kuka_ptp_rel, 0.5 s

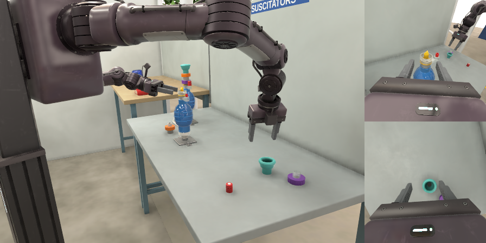R joints 88 63 -107 78 -58 13 -124, 548 -384 851, 18 24 -95, 79 -61 -1, 70. L joints 16 46 -25 103 -37 11 -137, 559 90 968, 50 -84 -22, -86 -51 0, 58. Torso joints 722. Base. Camera -222 -836 1172, 64 72 -28, 73 -68 -6

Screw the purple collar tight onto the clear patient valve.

R: PTP_REL {A1 -4.91, A2 -15.10, A3 -9.28, A4 -30.57, A5 -3.03, A6 6.86, A7 -16.34}
L: PTP_REL {A1 2.97, A2 -3.55, A3 -4.39, A4 -15.42, A5 -0.91, A6 22.44, A7 -10.88}
